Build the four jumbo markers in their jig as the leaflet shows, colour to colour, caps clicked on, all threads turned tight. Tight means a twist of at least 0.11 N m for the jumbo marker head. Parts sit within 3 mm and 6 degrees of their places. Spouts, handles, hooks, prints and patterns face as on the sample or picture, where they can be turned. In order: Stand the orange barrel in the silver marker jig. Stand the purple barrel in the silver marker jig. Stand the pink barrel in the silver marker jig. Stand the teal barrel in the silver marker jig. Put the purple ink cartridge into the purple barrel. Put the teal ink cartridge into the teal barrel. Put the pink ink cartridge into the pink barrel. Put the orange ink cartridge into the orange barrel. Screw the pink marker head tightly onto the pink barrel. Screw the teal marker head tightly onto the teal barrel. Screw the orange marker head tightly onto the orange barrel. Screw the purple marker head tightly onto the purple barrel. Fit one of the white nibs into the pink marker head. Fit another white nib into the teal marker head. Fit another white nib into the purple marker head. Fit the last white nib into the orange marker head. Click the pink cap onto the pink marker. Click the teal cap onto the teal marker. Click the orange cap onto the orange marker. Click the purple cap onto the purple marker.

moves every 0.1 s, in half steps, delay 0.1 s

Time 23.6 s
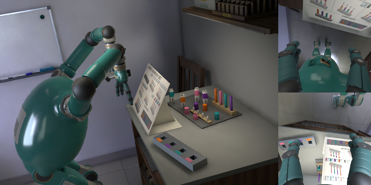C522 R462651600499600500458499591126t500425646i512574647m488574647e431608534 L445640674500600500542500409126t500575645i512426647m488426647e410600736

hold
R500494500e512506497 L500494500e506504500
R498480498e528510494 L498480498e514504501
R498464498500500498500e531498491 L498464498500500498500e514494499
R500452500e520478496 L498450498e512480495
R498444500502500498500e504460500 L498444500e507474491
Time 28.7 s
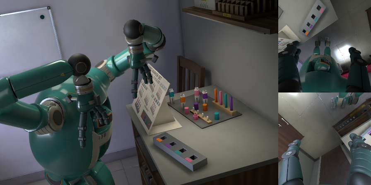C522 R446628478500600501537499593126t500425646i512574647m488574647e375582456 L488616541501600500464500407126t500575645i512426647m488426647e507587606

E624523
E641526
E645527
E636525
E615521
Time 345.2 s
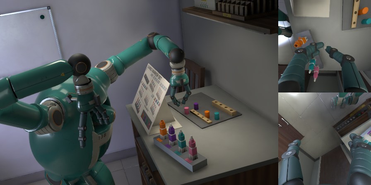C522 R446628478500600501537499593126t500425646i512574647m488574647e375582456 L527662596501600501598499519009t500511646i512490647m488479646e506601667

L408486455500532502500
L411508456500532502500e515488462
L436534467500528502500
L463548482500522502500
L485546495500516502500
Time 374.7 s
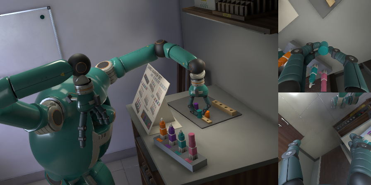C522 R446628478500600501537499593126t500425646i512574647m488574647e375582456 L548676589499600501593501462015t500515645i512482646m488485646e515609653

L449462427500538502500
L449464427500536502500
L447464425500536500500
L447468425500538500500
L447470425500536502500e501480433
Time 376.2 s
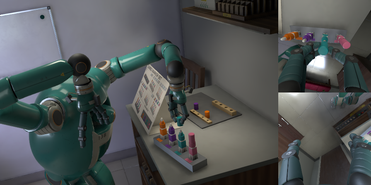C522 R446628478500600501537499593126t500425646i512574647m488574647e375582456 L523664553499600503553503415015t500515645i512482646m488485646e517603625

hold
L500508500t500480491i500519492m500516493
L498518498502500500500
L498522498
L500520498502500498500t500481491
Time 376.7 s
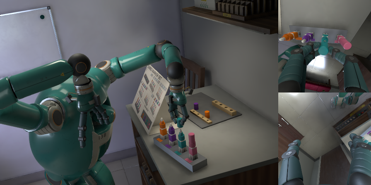C522 R446628478500600501537499593126t500425646i512574647m488574647e375582456 L523666553499600503553503415015t500516645i512483646m488485646e517604624

L500518500
L498518500
L500520500
L500526500
L500528500
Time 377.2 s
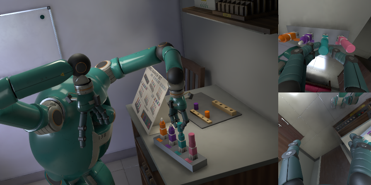C522 R446628478500600501537499593126t500425646i512574647m488574647e375582456 L522671552499600504553504415015t500516645i512483646m488485646e518607623

L500528500
L500526500
L500524502
L500526502t500476488i500522490m500518492
L502528502t500470483i500524489m500522489
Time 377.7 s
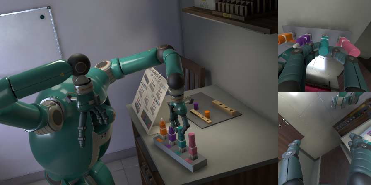C522 R446628478500600501537499593126t500425646i512574647m488574647e375582456 L522676552500600504553503415015t500516645i512483646m488486646e518609623

Lt500465478i500528487m500527487
Lt500464477i500530486m500528486
Lt500462474i500533484m500531484
Lt500461473i500534483m500532483
L502522502t500461472
L502512502
L502500502
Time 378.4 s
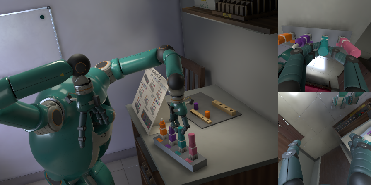C522 R446628478500600501537499593126t500425646i512574647m488574647e376582456 L522677552500600504553504415013t500515644i512483645m488486645e519610623

L502492502
L500488502
L500486500
L500490498t500462474
L500494498
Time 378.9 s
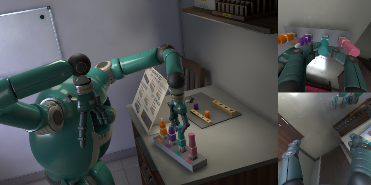C522 R446628478500600501537499593126t500425646i512574647m488574647e375582456 L522675553499600505553504415013t500514643i512482646m488486645e518609623

hold
hold
Lt500463475i500534483m500531483
L500500500
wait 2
L500506500
L500512500
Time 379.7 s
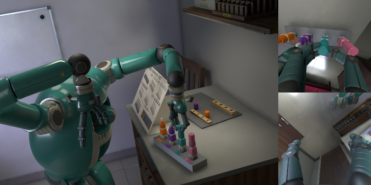C522 R446628478500600501537499593126t500425646i512574647m488574647e375582456 L522674552499600505553504415013t500514644i512482646m488486645e518608623

L500512500
L500508500
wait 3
Lt500480490i500518493m500516493
Lt500499500i500501500m500501500
L500498500t500501500i500499500m500499500
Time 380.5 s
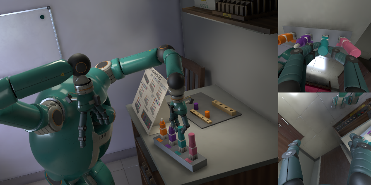C522 R446628478500600501537499593126t500425646i512574647m488574647e375582456 L522676552499600505553504415014t500515644i512482646m488486645e518609623

L500494500t500502500i500497500m500498500
L500480500t500502499i500497499m500497499
L503466505t500508500i500493500m500490500
L516464530500504500500t500511500i500491500m500489500
L530474558500508502500t500509501i500494501m500491501
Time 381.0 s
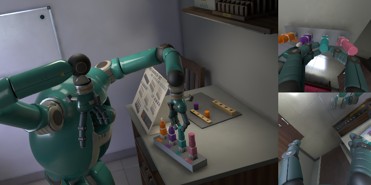C522 R446628478500600501537499593126t500425646i512574647m488574647e375582456 L523672553500600504553504415024t500520644i512477646m488481646e518608624

L541492581500510502500
L549508595498510500500e493500587
L548516597498510500500e489504588
L548518597500510500500e486510581
L548520597500510500500e481508578
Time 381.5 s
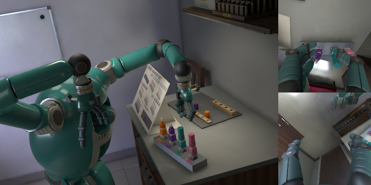C522 R446628478500600501537499593126t500425646i512574647m488574647e376582456 L533671574500600503545503411040t500529645i512471647m488472646e517607644

L551522595500510500500
L551522595498510500500
L548526597500512500500
L549520595500512500500
L549520595498510500500
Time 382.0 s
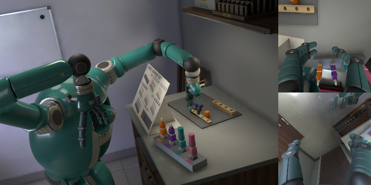C522 R446628478500600501537499593126t500425646i512574647m488574647e375582456 L546677600500600503536503407040t500529645i512471647m488472646e511610663

L550524597498510500500
L549526595500510500500
L547532592500510498500e484504527
L544536588500510498500
L537542574498510500500
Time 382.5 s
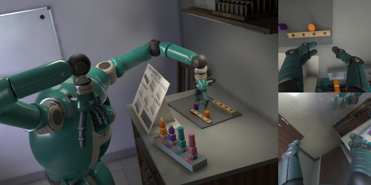C522 R446628478500600501537499593126t500425646i512574647m488574647e375582456 L559683626500600502527502404040t500529645i512471647m488472646e505612674

L527544553498508500500
L516540530
L506530510
L502518500500502498500
L500510500
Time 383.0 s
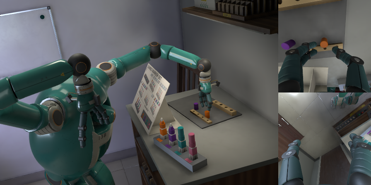C522 R446628478500600501537499593126t500425646i512574647m488574647e375582456 L565694638500600501522501402040t500529645i512471647m488472646e505616675

hold
L500504500
L500502500
hold
hold
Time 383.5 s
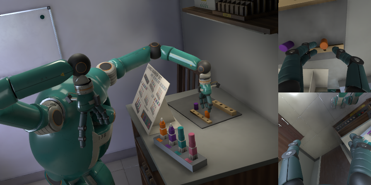C522 R446628478500600501537499593126t500425646i512574647m488574647e376582456 L565695638500600501521501402040t500529645i512471647m488472646e505617675

L500514500t500497500i500503499m500502500
L498528500t500484496i500514497m500513497
L498534500t500496499i500504499m500503499
L500530498t500483494i500514496m500514496
L500524498t500506502i500496501m500496501
